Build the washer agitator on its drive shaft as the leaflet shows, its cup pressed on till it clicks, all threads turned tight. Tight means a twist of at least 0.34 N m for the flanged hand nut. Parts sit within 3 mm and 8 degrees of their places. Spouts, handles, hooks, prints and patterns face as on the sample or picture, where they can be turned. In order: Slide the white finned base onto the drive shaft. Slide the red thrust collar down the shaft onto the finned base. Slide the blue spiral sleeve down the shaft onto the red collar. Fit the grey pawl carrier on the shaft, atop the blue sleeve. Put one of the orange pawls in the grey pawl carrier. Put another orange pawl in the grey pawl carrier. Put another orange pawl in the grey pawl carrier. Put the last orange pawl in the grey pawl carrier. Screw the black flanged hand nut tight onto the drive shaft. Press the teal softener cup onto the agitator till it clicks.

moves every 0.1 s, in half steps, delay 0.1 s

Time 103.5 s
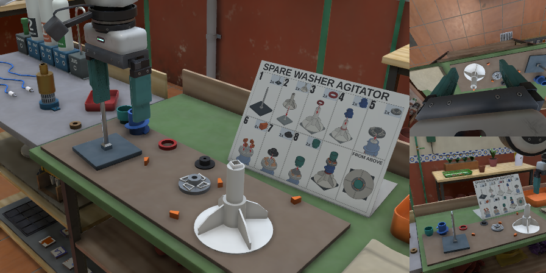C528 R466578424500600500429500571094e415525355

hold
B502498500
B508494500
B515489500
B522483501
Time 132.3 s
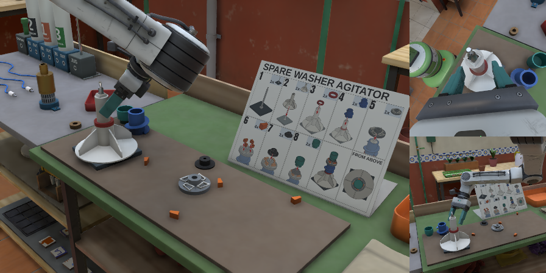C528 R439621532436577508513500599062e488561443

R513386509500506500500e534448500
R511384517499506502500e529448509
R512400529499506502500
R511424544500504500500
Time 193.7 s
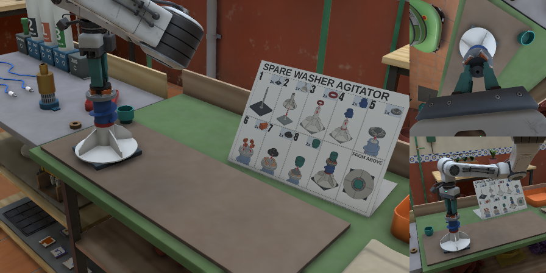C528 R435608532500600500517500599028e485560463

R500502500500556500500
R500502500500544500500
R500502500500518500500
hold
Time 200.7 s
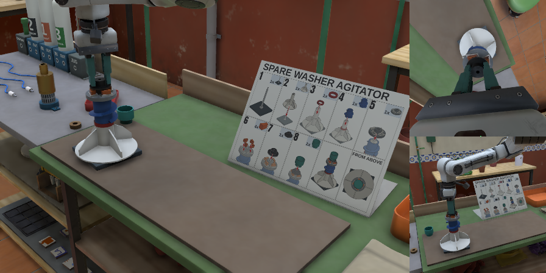C528 R435608532500600500402500479028e494538471

R498500504500612500500
R498500504501612498500
R499500502501612498500e481554481
R499500502501614498500
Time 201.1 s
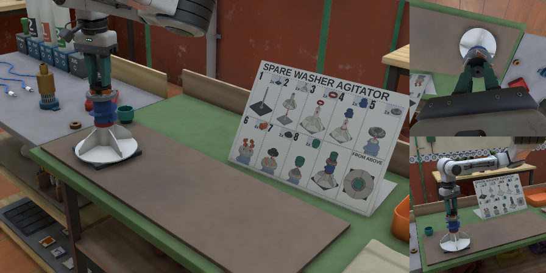C528 R434608532500600500419500558028e490549467

R501500503501612498500e473556483
R501500503501612498500
R501500503500612500500e465556484
R501500503500612500500
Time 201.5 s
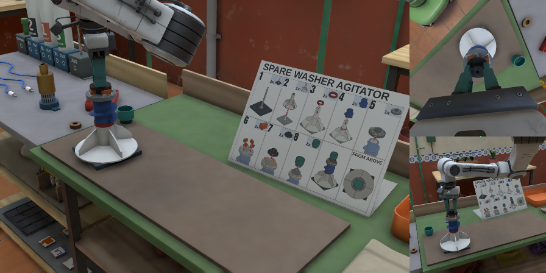C528 R434608532499600500488500599028e484561463

R499500502501612498500e457556486
R500500500500588500500
R500500500500544500500
hold
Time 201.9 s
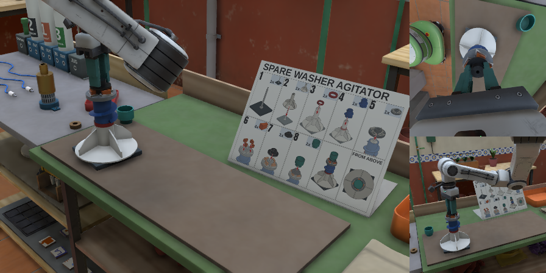C528 R434608532500600500547500588028e477570461

hold
R500500500500500500510
R500500500500500500508
hold
hold
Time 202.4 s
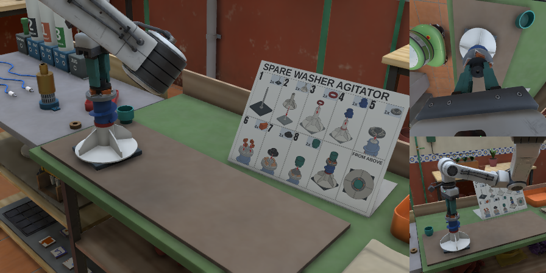C528 R434608532500600500547500588035e477571460

R500500500500492500500
R500500500500454500500e523472508
R500500500500414500500
R500498500500394500500e543442516
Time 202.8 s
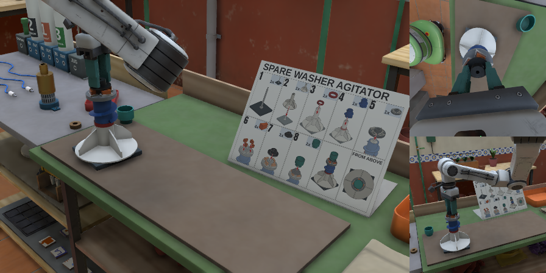C528 R435608532500600500526500596036e481565462

R498498499500388500500
R500498500500388500500e535440519
R500500500500390500500
R500500500500390500500e528442519
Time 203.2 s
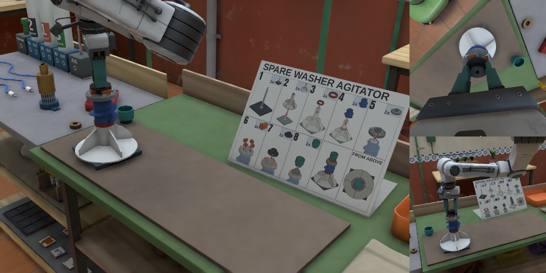C528 R435608532500600500447500585036e489553466

R498498499500388500500
R500498500500388500500
R500498500499390502500e517444520
R500498500500390500500
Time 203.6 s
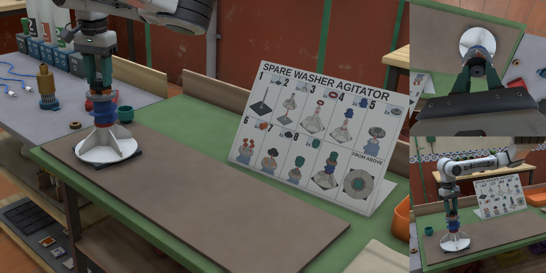C528 R434608532500600500402500519036e493541470

R500498500500390500500
R498500499498388499500e508448523
R501500498498388499500
R500498500500390500500e505448521
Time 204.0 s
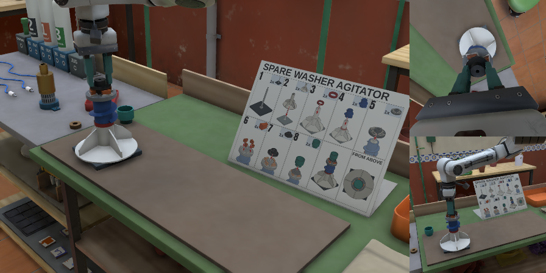C528 R434608532500600500419500441036e495530475

R500498500500390500500
R500500500500388500500e499450522
R498500499499388502500
R500498500500390500500
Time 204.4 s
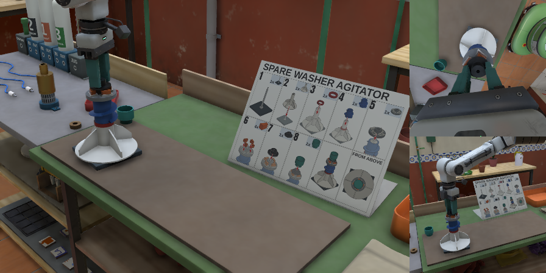C528 R434608532500600500488500401036e495519479

R500498500500390500500e493452521
R500498500500388500500
R500500500500388500500
R500500500500390500500
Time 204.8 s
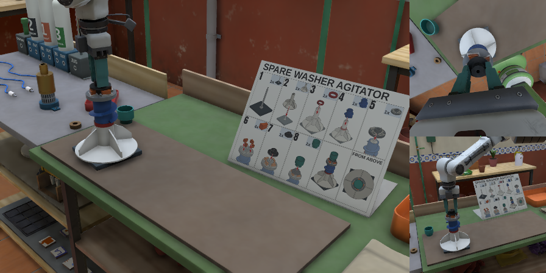C528 R435608532500600500565500424036e493510484

R500498500500390500500e485454524
R499498497500388500500
R500498500500388500500
R500498500500390500500
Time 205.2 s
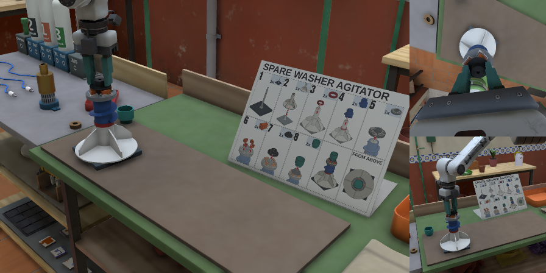C528 R434608532500600500600500496036e491501488

R500500500500398500500e483464520
R500500500500434500500
hold
hold
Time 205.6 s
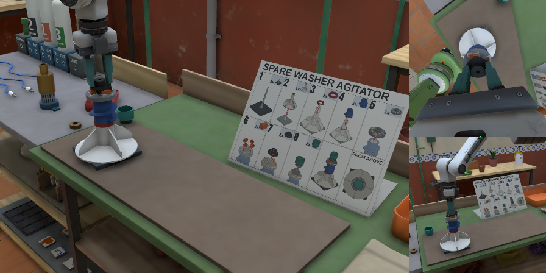C528 R435608532500600500585500553036e488496491

R498498499500500500464
hold
hold
hold
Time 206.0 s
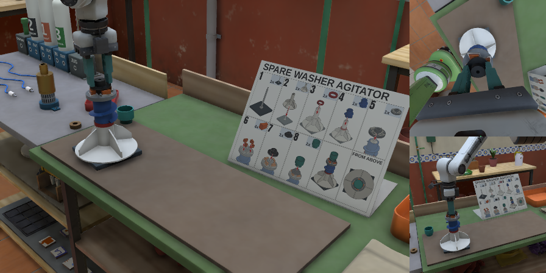C528 R434608532500600500585500553034e488496491

hold
hold
R500500500500508500500
R500500500500546500500
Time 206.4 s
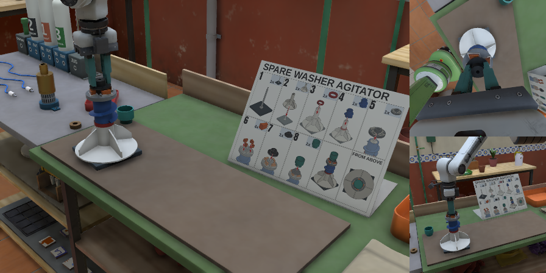C528 R434608532500600500585500552028e488496491

R500500500500588500500
R500500500500608500500e517538480
R500500500500612500500
R498500499500612500500e515540481
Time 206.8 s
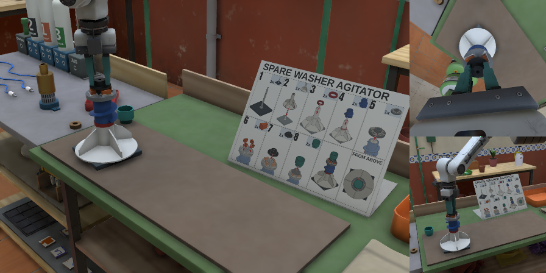C528 R435608532500600500600500492028e492504487

R498500499500612500500
R498500499500612500500e510542481
R498500499500612500500
R498500499502612501500e509542478
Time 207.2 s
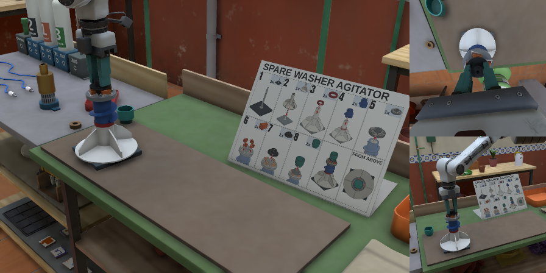C528 R435608532500600500561500421028e494513482

R498500499502612501500
R497500501502612501500
R497500501502612501500e502548479
R497500501502612501500
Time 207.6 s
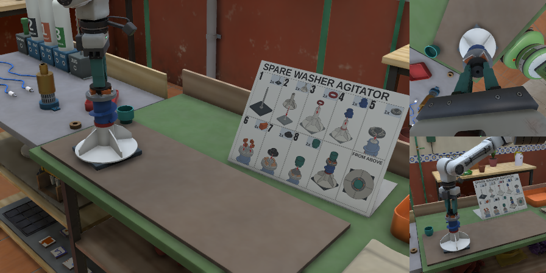C528 R435608532500600500483500402028e495522477

R497500501502612501500
R497500501500612500500e494554481
R497500501501612498500
R498500504501612498500e491550482
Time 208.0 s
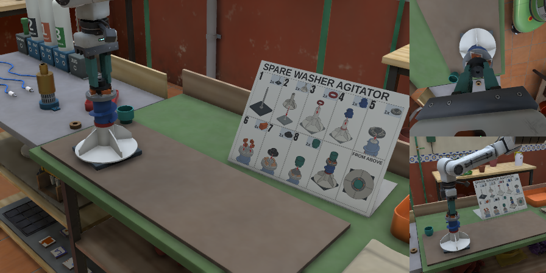C528 R435608532500600500416500446028e495534473

R498500504501612498500
R499500502501612498500e487552482
R499500502501612498500
R499500502501612498500e480556483
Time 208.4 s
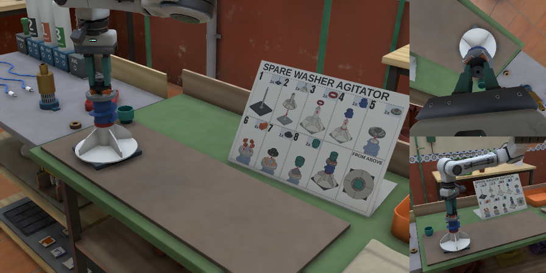C528 R435608532500600500403500526028e492545468

R501500503501614498500
R501500503501612498500e474554484
R501500503501612498500
R501500503501612498500e466556487
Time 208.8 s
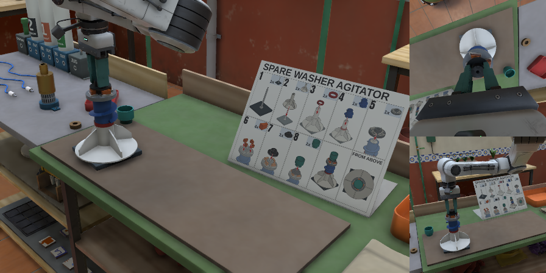C528 R434608532499600500454500589028e486557464

R501500503501612498500
R501500503500612500500e459556487
R502500501498606499500
R500500500498568499500
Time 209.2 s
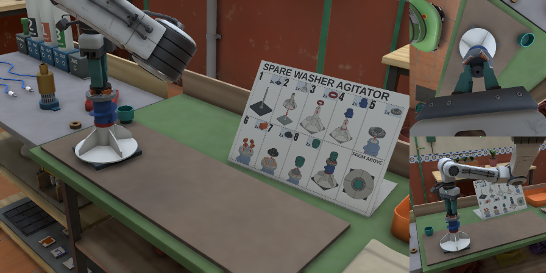C528 R434608532500600500534500594028e478569461

hold
R500500500498504499500
hold
hold
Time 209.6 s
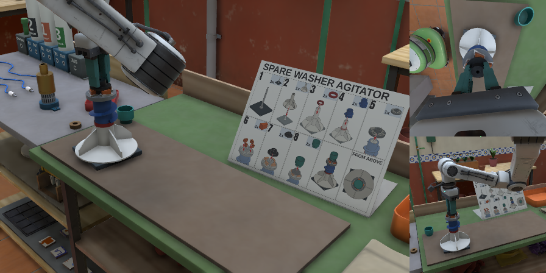C528 R434608532500600501552500585028e476571460

R500500500498500499510
R500500500498500499508
hold
hold
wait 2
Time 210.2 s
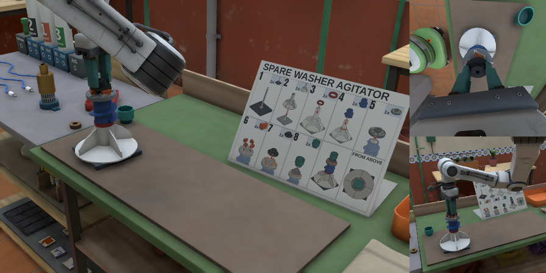C528 R434608532500600500552500585036e476571461

R500498500500492500500
R500498500500456500500e522474505
R500500500500418500500
R500500500500400500500e543444514
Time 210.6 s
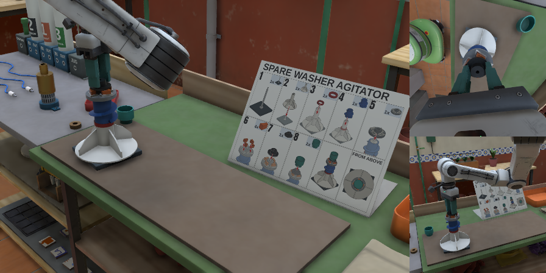C528 R435608532500600500524500597036e480566462

R498500499500396500500
R501498498500396500500e537442515
R501498498499396502500
R500498500499396502500
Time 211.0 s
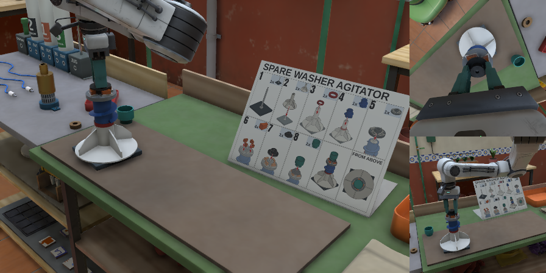C528 R435608532500600500449500586036e488554465

R500500500500396500500e524446519
R500500500500396500500
R500498500500396500500
R498498499500396500500e515446519
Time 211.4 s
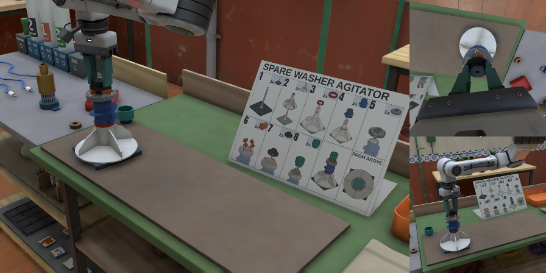C528 R435608532500600500404500526036e492543469

R498500499500396500500
R500500500500396500500
R500500500500396500500
R500498500500396500500e507448522
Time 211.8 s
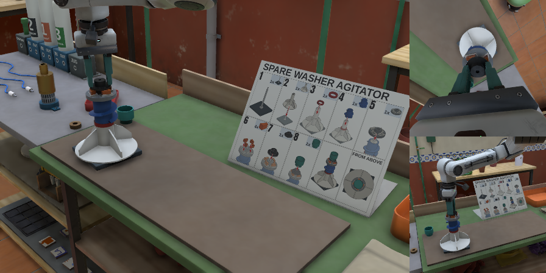C528 R435608532500600500413500452036e495533473

R500498500498394499500
R500498500500394500500
R500500500500396500500
R498498499500396500500e498454521
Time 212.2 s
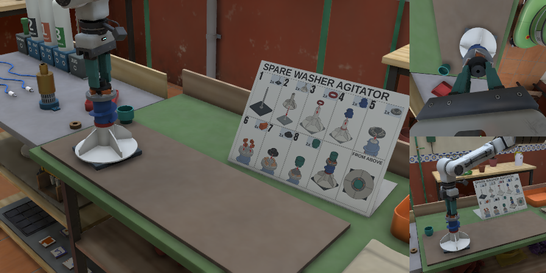C528 R435608532500600500472500404036e495523477

R498498499500396500500
R500498500500396500500
R500500500500404500500e493456521
R500500500500438500500
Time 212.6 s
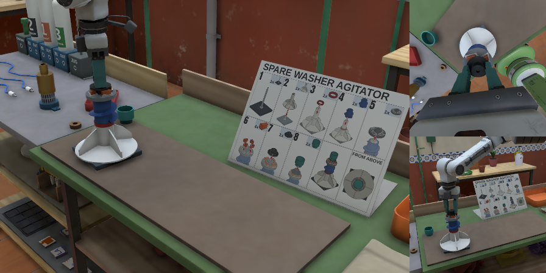C528 R434608532500600500545500411036e494513482

R500498500
hold
R500500500500500500464
hold
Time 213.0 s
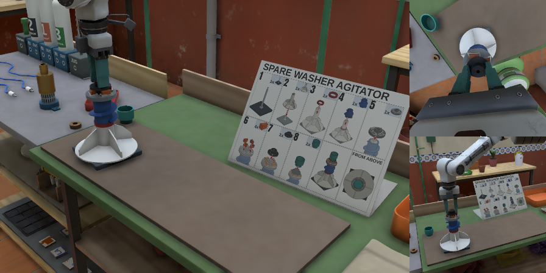C528 R434608532500600500554500416036e494512483

hold
hold
hold
hold
R500498500500508500500
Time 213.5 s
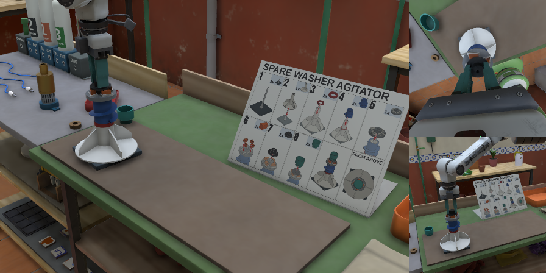C528 R435608532500600500554500416028e494512483

R500498500500544500500
R500498500500584500500
R499498502500604500500
R499498502500608500500e504546480
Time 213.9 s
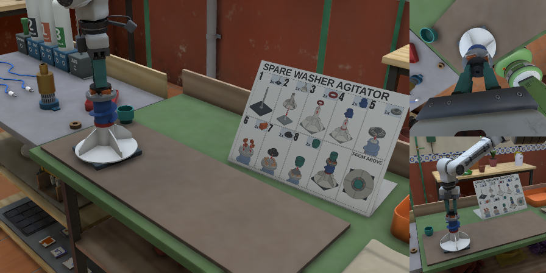C528 R435608532500600500516500401028e495518479

R499498502500608500500
R499498502500608500500e501542480
R499498502500608500500
R499498502500606500500
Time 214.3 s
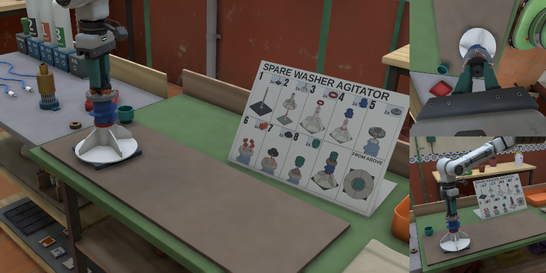C528 R435608532500600500440500420028e495528475

R499498502500606500500e495548479
R499498502500600500500
R499498502500564500500
hold
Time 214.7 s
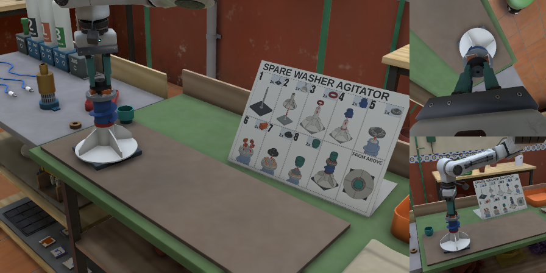C528 R435608532500600500402500480028e494537471

R499498502501504498500
hold
hold
R499498502501546498500e498514495
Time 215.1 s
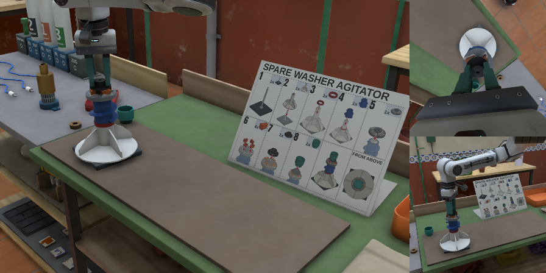C528 R435608532500600499401500485028e494538471

R499498502501590498500
R499498502503608499500
R499498502503604499500e483552480
R498498499500570500500
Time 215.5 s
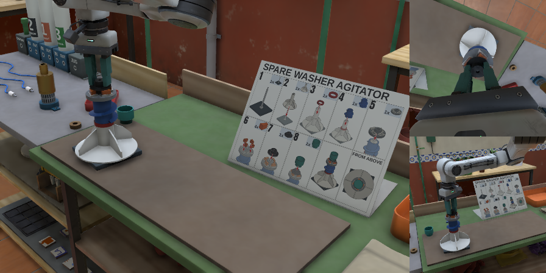C528 R435608532500600500410500544028e491547468

hold
hold
hold
R498500499500506500512
hold
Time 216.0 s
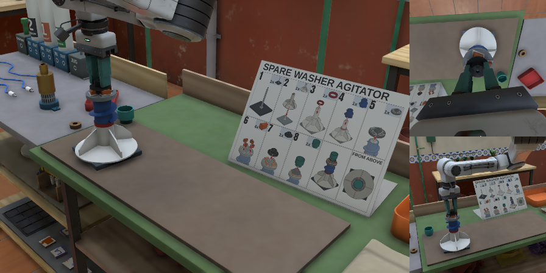C528 R435608532500600500420500560028e491548467

hold
hold
hold
hold
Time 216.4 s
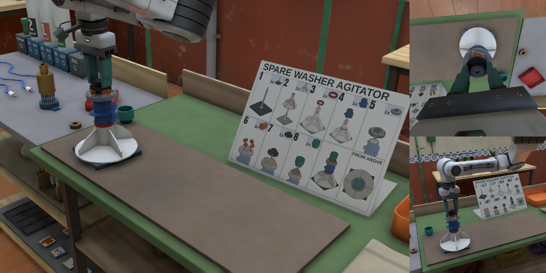C528 R435608532500600500421500562040e490549467

R500498500
hold
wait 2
R500484500
R501470503500500500538
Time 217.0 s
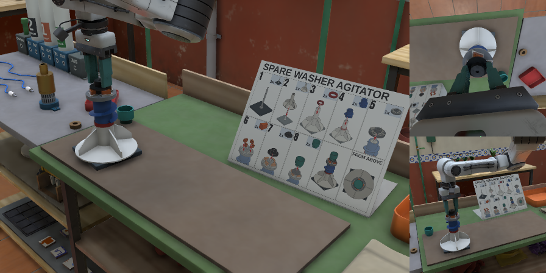C528 R435607532500600500422500562040e491548467

R502466522
R504478543
R509510573
R510544596e468504560
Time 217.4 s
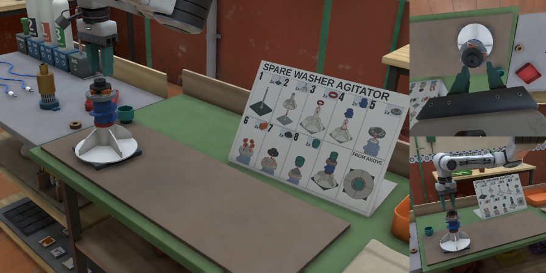C528 R436604541500600500422500562044e489546474

R511568608e457508568
R514578609e450514569
R514584607e441518568
R514586602e432518568
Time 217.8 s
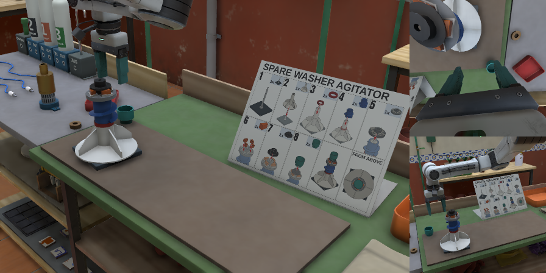C528 R439620564500600499422501562078e478549489

R513588595e424518566
R511588583e422518563
R508574554e436518543
R504554527e457516520
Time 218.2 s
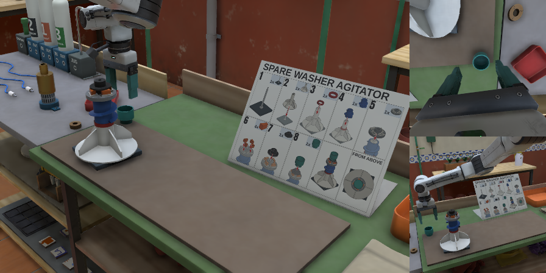C528 R441638581500600499422501562078e462552503

R503530511
R500514504
hold
R498500499502500501500
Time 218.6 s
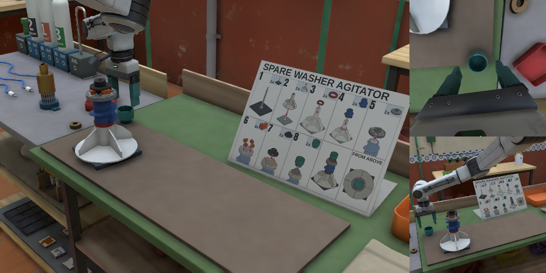C528 R441642582500600500422500562078e459554504

hold
hold
hold
R501512498
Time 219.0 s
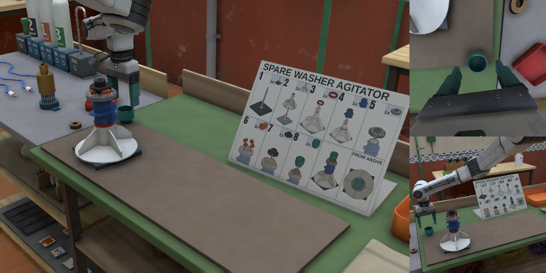C528 R441642582500600500422500562078e459554503

R501524498
R498538499
R498544499500500500460
R498538499500500500460
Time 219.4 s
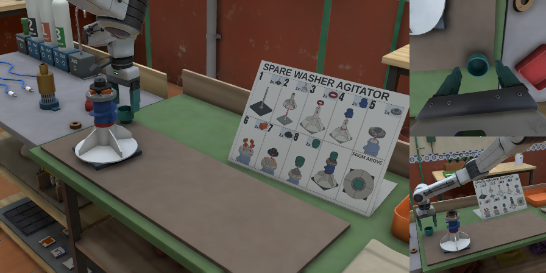C528 R441649582500600500422500562078e455557504

R500522500500500500460
R500510500
R500504500500500500460
R500500500501500498460
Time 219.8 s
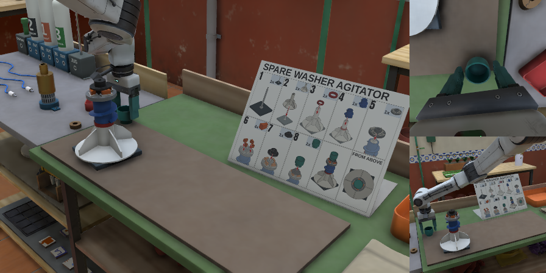C528 R441653582500600500422500562058e452558505

R500498500501500498460
R499500497500500500460
R500500500500500500490
R500500500500500500490
R500500500500500500490
hold
